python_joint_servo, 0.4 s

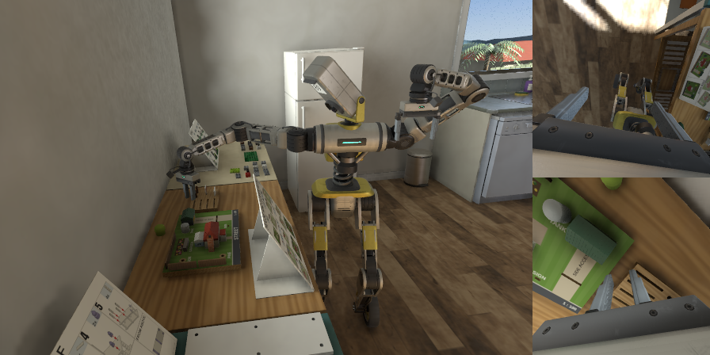R joints 84 122 -98 70 -82 77 -22, 75 -729 892, 4 -2 -100, -51 -86 0, 29. L joints 155 45 -110 110 141 -103 62, 290 180 1209, 0 0 -100, 0 -100 0, 110. Torso joints 387. Base. Camera 1404 -262 1540, -92 -7 -39, -6 100 -5
right.servo_j([1.468, 2.121, -1.707, 1.217, -1.425, 1.338, -0.391])
right.gripper.move(0.029)
left.servo_j([2.706, 0.792, -1.916, 1.920, 2.459, -1.790, 1.090])
left.gripper.move(0.110)
torso.move(0.387)
base.move(0.000, 0.000, 0.000)

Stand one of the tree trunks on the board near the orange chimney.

right.servo_j([1.468, 2.121, -1.707, 1.218, -1.425, 1.338, -0.390])
left.servo_j([2.704, 0.793, -1.916, 1.921, 2.458, -1.789, 1.089])
base.move(0.000, 0.000, -0.164)
